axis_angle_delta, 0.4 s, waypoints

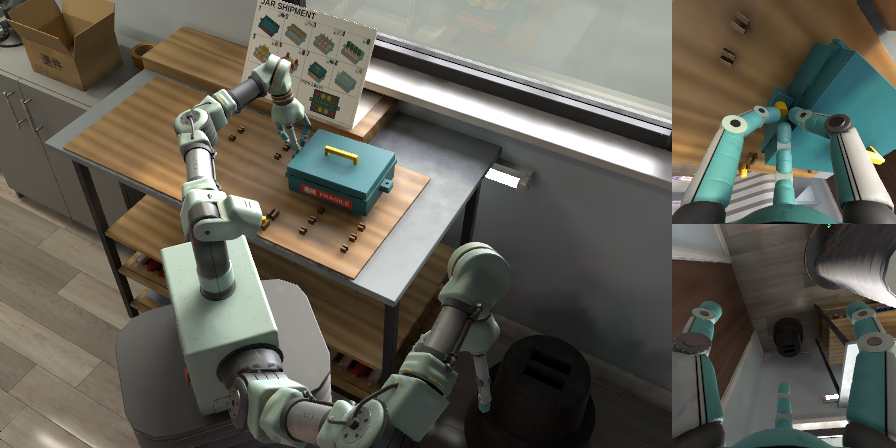R 377 -317 1275, 0 0 -100, 0 100 0, 142, tips 0 -82 147, 71 41 147, -71 41 147. L 363 675 983, 15 -15 -98, 96 24 11, 11, tips 0 14 146, 12 -7 147, -11 -6 147. Base. Camera -29 -919 2340, 21 66 -72, 95 -32 -2

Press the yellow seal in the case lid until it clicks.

right position: 0.0 0.0 0.0
left position: 0.2 -0.1 -0.3; rotation: -0.78 0.25 0.58 0.1; gripper: 0.0; thumb: 0.0 -0.8 0.0; index: -0.8 0.5 -0.1; middle: 0.8 0.5 -0.1
base: 0.0 0.0 0.0
